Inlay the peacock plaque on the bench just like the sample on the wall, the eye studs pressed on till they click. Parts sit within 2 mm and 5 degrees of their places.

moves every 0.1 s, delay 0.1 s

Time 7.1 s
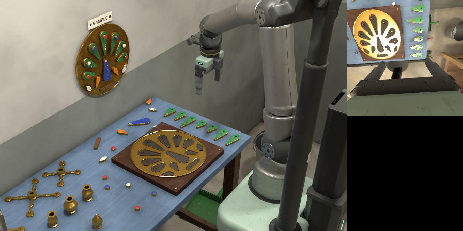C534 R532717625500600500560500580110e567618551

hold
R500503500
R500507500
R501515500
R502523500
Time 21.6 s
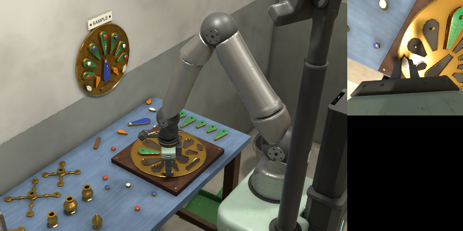C534 R496773572500600500500500600027e531632555

hold
hold
hold
R500494500
R499488501500501500500
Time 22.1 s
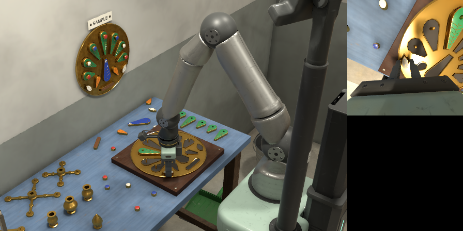C534 R496772572500600500500500600024e531632555

R495483503501504500500
R488482508502508500500
R476487516502517500500
R463494525503525501500
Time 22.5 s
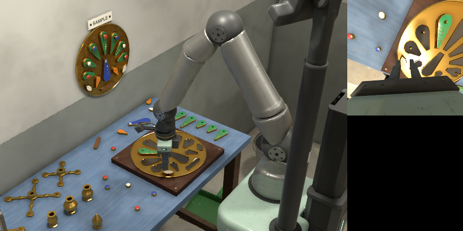C534 R492765575500600502510498599024e534629552

R454499531505531501500
R450500534506535502500e463523490
R448500536506536503500e462527490
R448500535506536503500e463530493
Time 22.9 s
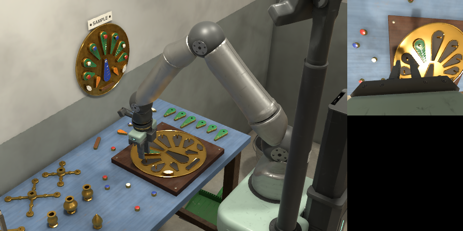C534 R472764589501600509556492583024e522636550

R448500535506536504500
R447501536507536505500
R448501536507536506500
R448501535507535507500
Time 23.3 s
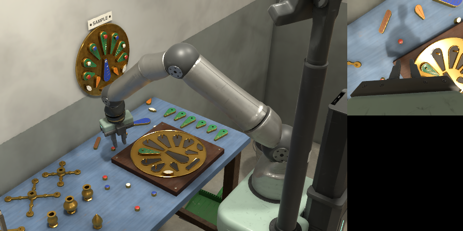C534 R448764604503598517591490539024e506651548

R453504532506531507500
R460509527505527507500
R473513520504519505500
R485515512503510503500
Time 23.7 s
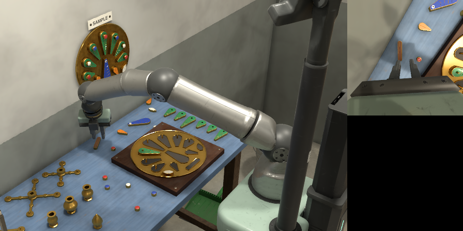C534 R429767617503597524600498495024e494672551

R494513505502504502500
R498509501
R500505500500500500500
hold
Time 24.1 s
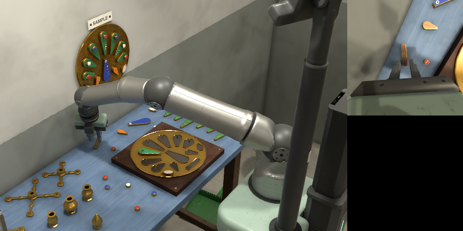C534 R426772619503597526599500489024e491680553

hold
hold
R499504500
R499509500
R500512501
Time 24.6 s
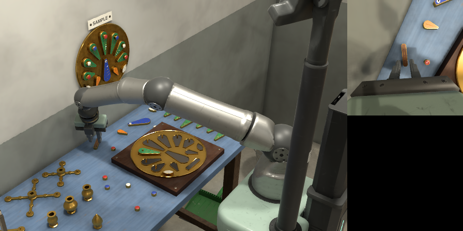C534 R426773619503597526599500489024e491681553

R500511501
R500509500
R500506500
R500503500
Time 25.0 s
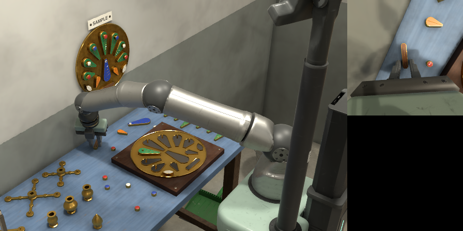C534 R426777619503597526599500489024e490684554

R500502500499500500476
hold
R500500500500500500500
hold
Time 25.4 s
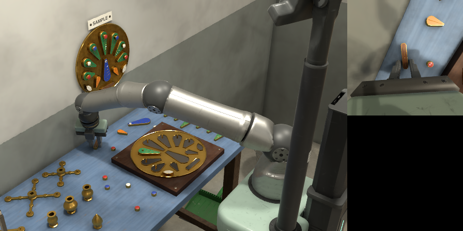C534 R426778619503597525599500489024e490684554

hold
hold
R500499501
R501494500
R502487499
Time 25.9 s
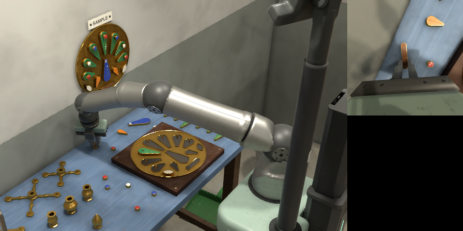C534 R426778619503597525599500489014e490684554

R509478496500502500500
R520473492500504500500
R535474485500506500500
R548481479500508500500
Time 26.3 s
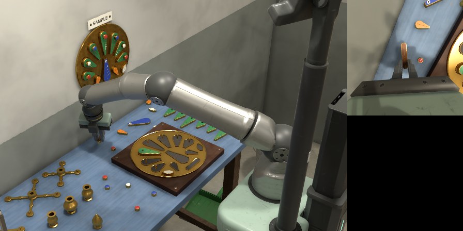C534 R433768617503597525599500485014e492675551

R555490476499510500500
R558496476499511499500
R559499476500511499500
R560500475500511499500
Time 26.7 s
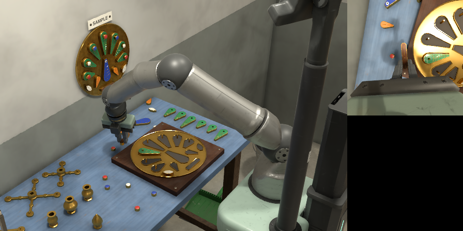C534 R457764606507597524595501470014e501656540

R560500474500511499500
R559500475500510499500
R560500475500510499500
R560501475500511499500
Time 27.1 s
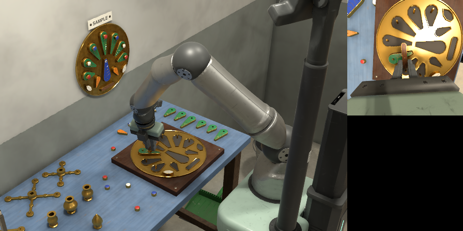C534 R483764595511597522590500456014e512643531

R558502476500511499500
R555504477500510499500
R545508482500508499500
R532510487500506499500
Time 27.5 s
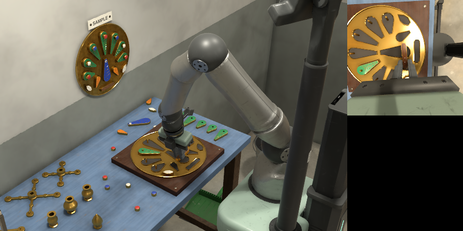C534 R508766584515597520582500442014e521635526

R517509493
R507507497500501500500
R502504499
hold
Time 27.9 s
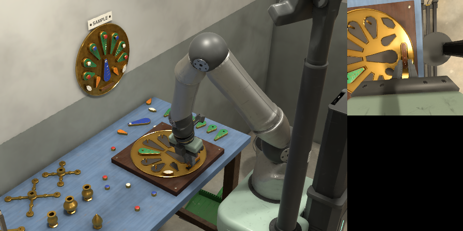C534 R515769582516597520579500439014e522634527

hold
R499501500
R499502500
R500504500
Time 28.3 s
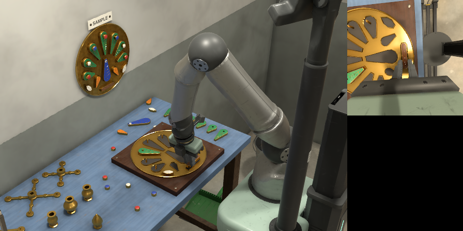C534 R515770582516597520579500439014e521635527

R500504500500499501500
R500504500
R500503501
R500502500500500500510
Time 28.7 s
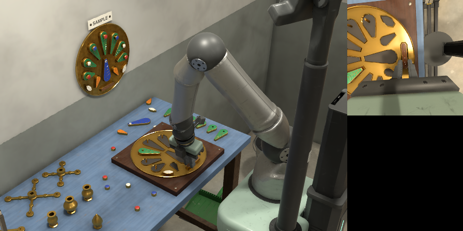C534 R515772582515597520580500440014e521635529

R500501500500500500506
hold
hold
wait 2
R500494500
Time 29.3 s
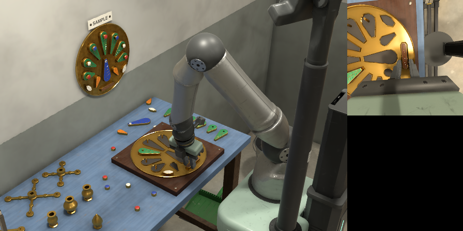C534 R515772582515597520580500440020e520636529

R501487502
R506482509
R511480519498501501503
R519484533496501503500
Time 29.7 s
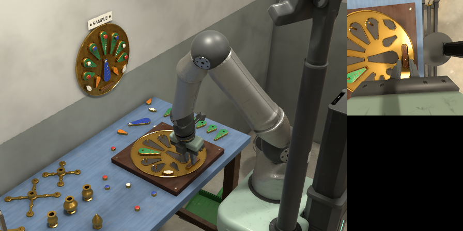C534 R516767583515597520580500440020e524633528

R527491545496500503510e517492542
R531497551495500503500e513498547
R531499552495500504508e514501551
R532501555495500504500
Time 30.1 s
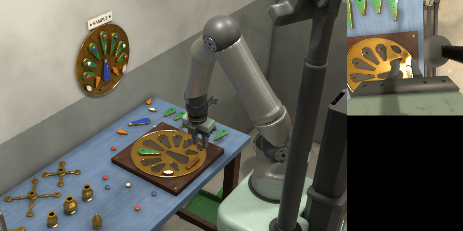C534 R527762601510599513579500439030e532629545

R533503555495500504504
R533507555495501504500
R533512553495501504500
R526516543496500504500
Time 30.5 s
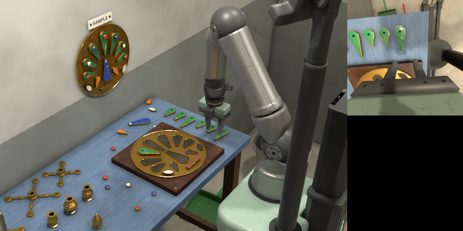C534 R541764625504600505579500439042e539633569

R519518532497500503500
R511515518
R504510507
R501504501
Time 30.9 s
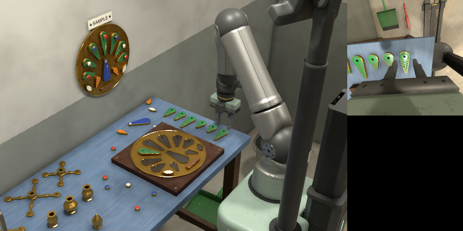C534 R550771640500600500579500439042e543641585

hold
hold
R500500500
hold
R499504500
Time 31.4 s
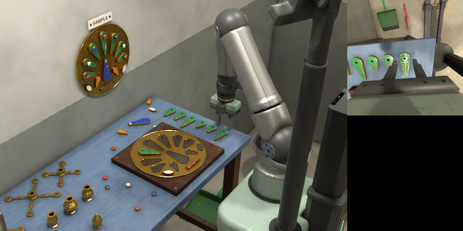C534 R550772640500600500579500439042e543641586

R499508500499500500500
R499511501
R500512501
R500510500
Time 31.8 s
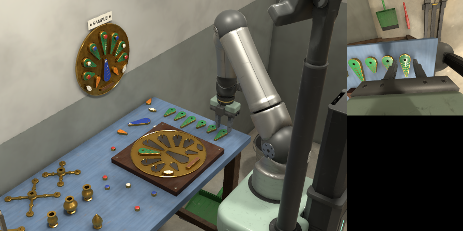C534 R550775641500600499579499439042e542643589

R500506500
R500503500
R500502500500500500460
R500501500500500500460
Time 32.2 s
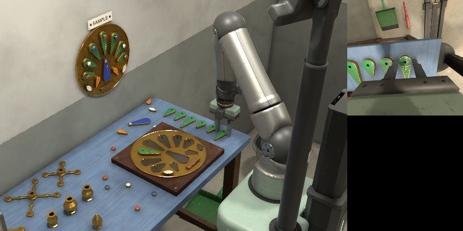C534 R550779641500600499579500439042e542645590

R500500500501500500460
hold
R500499500500500500500
R500494500
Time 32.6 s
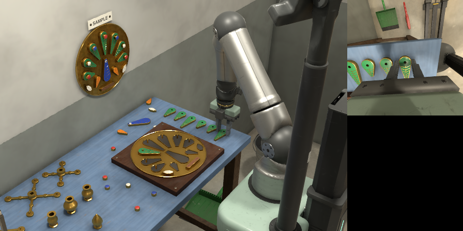C534 R550779641500600500579500439033e542645590

R499488500
R494479498500497500500
R488473497500493500500
R474473493500486500500
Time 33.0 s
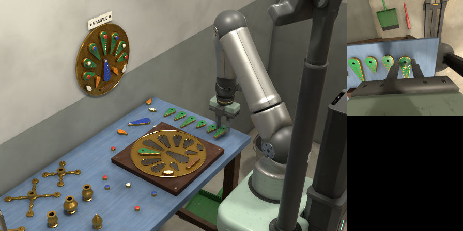C534 R549774640500600500580500440033e542642587

R459479489500479500500
R448488485500473500500
R443496484499470500500
R441499484500469500500
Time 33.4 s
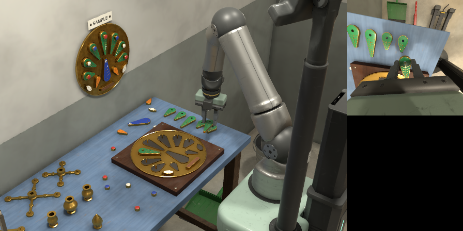C534 R532765636500600500594500467033e539637577

R440500483500469500500
R441500483500469500500
R444501485500470501500
R454503487500476501500
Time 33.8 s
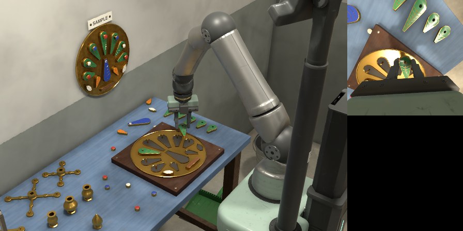C534 R506764629501600500599499515033e531639573

R466505490499482500500
R480506495499490500500
R493505499500496501500
R499503499
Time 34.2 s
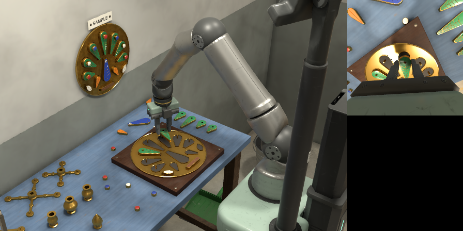C534 R490766624501600499591500542033e526643573

hold
hold
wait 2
R500501500
R500503500501500499500
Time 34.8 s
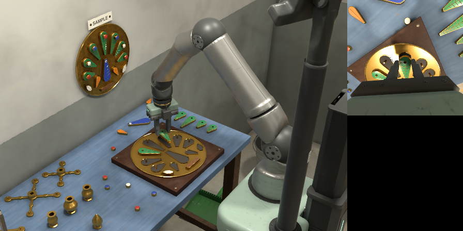C534 R490767624500600500590500543033e526643573

R500505500
R500505499500500500500
R500505500
R500505500
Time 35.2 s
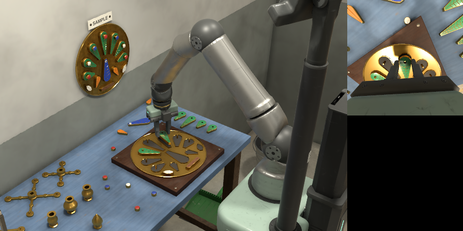C534 R490769624500600500590499543033e525644573

R500505500
R500505500
R500504500
R500503500500500500510
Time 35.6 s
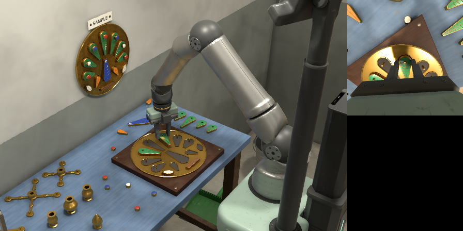C534 R490772624500600500590500543033e524645574

R500501500500500500506
hold
hold
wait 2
R500494500
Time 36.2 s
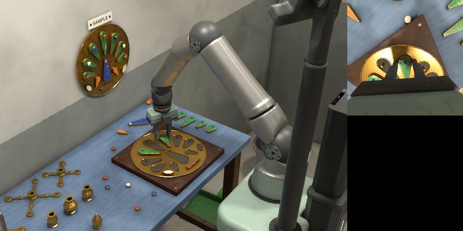C534 R490772624500600500590500543039e524646575

R500488502
R498484510500497500500
R496483521500493500500
R493487536500489500500
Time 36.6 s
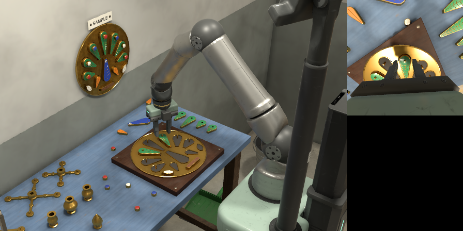C534 R490768626500600500590500544039e525644574

R490494549500485500495
R488499558500482500500
R488500560500481500494
R488500562500481500500
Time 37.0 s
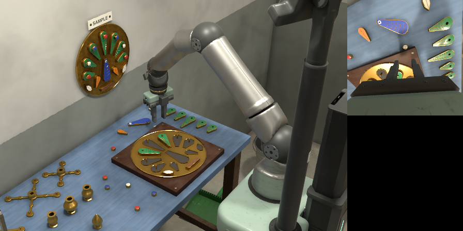C534 R486764646500600500578500563034e526652585

R488502561500481501500
R489506556500483501500
R490510548500485500500
R493514533501489500500
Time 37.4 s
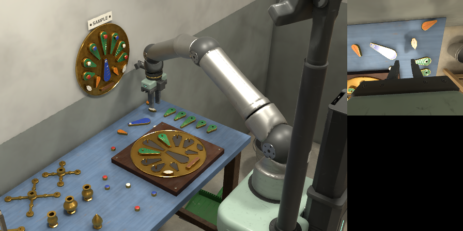C534 R481765673500600499557500582031e526674602

R496516518501494501497
R498512508501498501497
R499509503
R499504500
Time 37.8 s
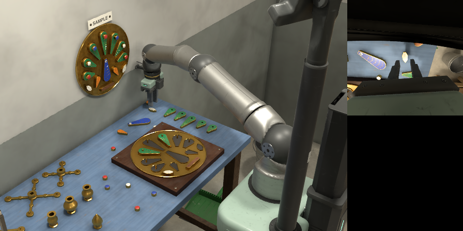C534 R479771682500600500548500588028e526690608

hold
hold
hold
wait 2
R499505500500501500500
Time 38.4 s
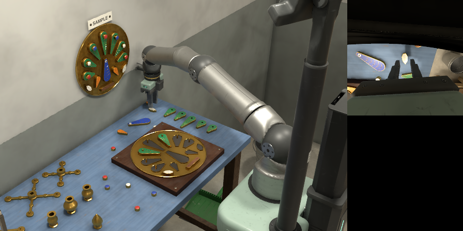C534 R479772682500600500548500588028e526691608

R499509500500502500500
R499512500
R500512500
R500510500
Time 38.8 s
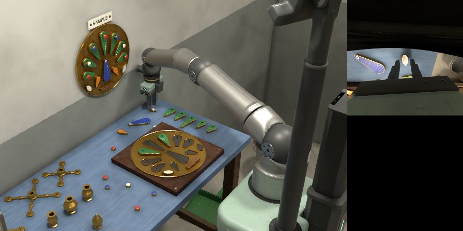C534 R478775682500600500549500587028e525693609

R500506500
R500503500
R500501500500500500472
hold
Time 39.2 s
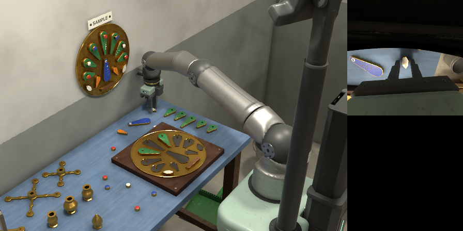C534 R478779682500600500549500587028e525695609

hold
hold
R500499500
R500494500
R501487499500499500500
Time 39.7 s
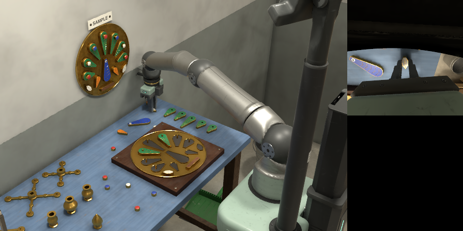C534 R478778682500600500549500587017e525695609

R503479496500496500500
R507473490500491500500
R514474479500480500500
R521479468500469499500
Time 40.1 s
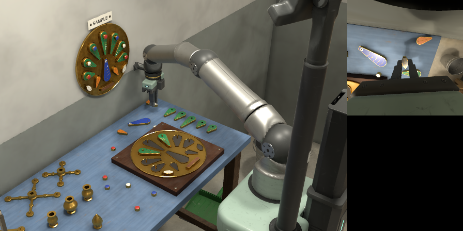C534 R481769679500600500539500592017e526685607

R527488459499462499500e517443479
R529495455499459500500
R530499453499458500500
R531500453499457499500
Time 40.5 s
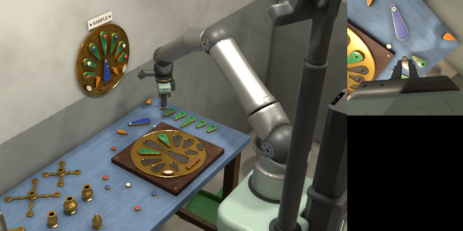C534 R492764661500600500482499598017e534659599

R530501453500456499500
R530500454500457500500
R530500454499457500500
R531500454499457499500
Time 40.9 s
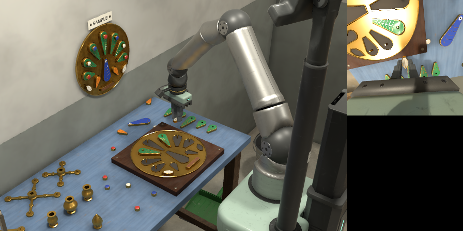C534 R506764640500600501425499566017e546644591

R530500453499457499500
R529500454499458500500
R527502459499461500500
R524505465500467500500
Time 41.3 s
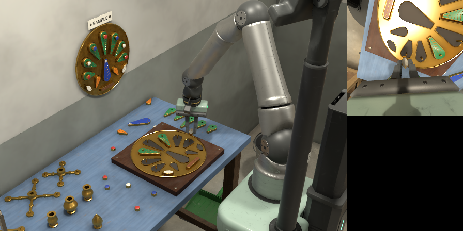C534 R519764620500600500400500506017e558634584

R516509475500477500500
R509512486499487500500
R504511495499495500500
R501508499500499500500
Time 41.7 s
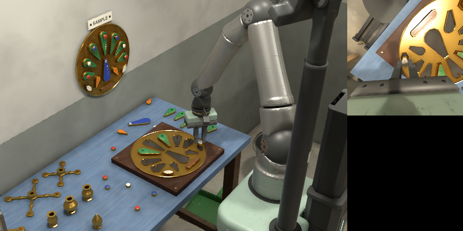C534 R525769610500600500403500475017e562632582

hold
hold
hold
hold
R500502500
